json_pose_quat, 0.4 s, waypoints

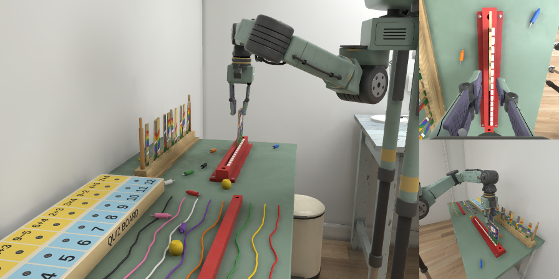R 593 -111 922, 3 0 -100, -100 0 -3, 25. Base. Camera 395 1236 1145, 21 -95 -23, -98 -22 0
{"arm": {"position": [0.593, -0.111, 0.922], "rotation": [0.010, -0.707, 0.707, -0.013], "gripper": 0.025}, "base": [0.000, 0.000, 0.000]}

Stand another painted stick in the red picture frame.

{"arm": {"position": [0.622, -0.093, 0.953], "rotation": [0.009, -0.707, 0.707, -0.013]}}
